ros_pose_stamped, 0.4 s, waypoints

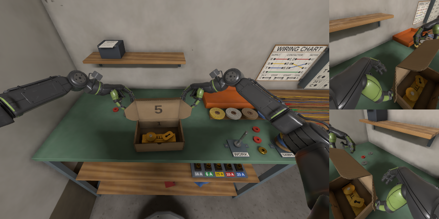R 575 -140 185, -27 51 -82, 89 45 -1, 52, tips 15 13 124, 24 80 125, 6 80 126, -10 41 66, -22 39 59. L 576 152 189, -25 -50 -83, -90 44 0, 52, tips 15 -13 124, 24 -81 125, 7 -80 125, -10 -40 66, -21 -39 60. Base. Camera 107 -4 593, 72 -3 -69, -5 -100 0
right_pose: {position: {x: 0.5751, y: -0.1399, z: 0.1850}, orientation: {x: -0.499, y: -0.812, z: -0.153, w: 0.261}}
right_gripper: {position: 0.0525}
right_thumb: {thumb_x: 0.0151, thumb_y: 0.0129, thumb_z: 0.1240}
right_index: {index_x: 0.0239, index_y: 0.0803, index_z: 0.1253}
right_middle: {middle_x: 0.0061, middle_y: 0.0805, middle_z: 0.1255}
right_ring: {ring_x: -0.0097, ring_y: 0.0405, ring_z: 0.0656}
right_little: {little_x: -0.0216, little_y: 0.0394, little_z: 0.0590}
left_pose: {position: {x: 0.5759, y: 0.1518, z: 0.1890}, orientation: {x: 0.507, y: -0.811, z: 0.154, w: 0.250}}
left_gripper: {position: 0.0522}
left_thumb: {thumb_x: 0.0153, thumb_y: -0.0131, thumb_z: 0.1242}
left_index: {index_x: 0.0236, index_y: -0.0807, index_z: 0.1255}
left_middle: {middle_x: 0.0065, middle_y: -0.0800, middle_z: 0.1249}
left_ring: {ring_x: -0.0101, ring_y: -0.0399, ring_z: 0.0659}
left_little: {little_x: -0.0210, little_y: -0.0386, little_z: 0.0599}
base: {forward: 0.0000, left: 0.0000, turn_left: 0.000}

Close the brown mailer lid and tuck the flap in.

right_pose: {position: {x: 0.5558, y: -0.1167, z: 0.1866}, orientation: {x: -0.496, y: -0.813, z: -0.152, w: 0.264}}
right_gripper: {position: 0.0527}
right_thumb: {thumb_x: 0.0157, thumb_y: 0.0125, thumb_z: 0.1243}
right_index: {index_x: 0.0239, index_y: 0.0812, index_z: 0.1251}
right_middle: {middle_x: 0.0055, middle_y: 0.0798, middle_z: 0.1254}
right_ring: {ring_x: -0.0097, ring_y: 0.0406, ring_z: 0.0650}
right_little: {little_x: -0.0214, little_y: 0.0391, little_z: 0.0582}
left_pose: {position: {x: 0.5574, y: 0.1285, z: 0.1902}, orientation: {x: 0.502, y: -0.813, z: 0.154, w: 0.252}}
left_gripper: {position: 0.0518}
left_thumb: {thumb_x: 0.0162, thumb_y: -0.0129, thumb_z: 0.1246}
left_index: {index_x: 0.0232, index_y: -0.0801, index_z: 0.1249}
left_middle: {middle_x: 0.0057, middle_y: -0.0804, middle_z: 0.1248}
left_ring: {ring_x: -0.0102, ring_y: -0.0398, ring_z: 0.0658}
left_little: {little_x: -0.0206, little_y: -0.0386, little_z: 0.0599}
base: {forward: 0.0007, left: 0.0001, turn_left: 0.000}
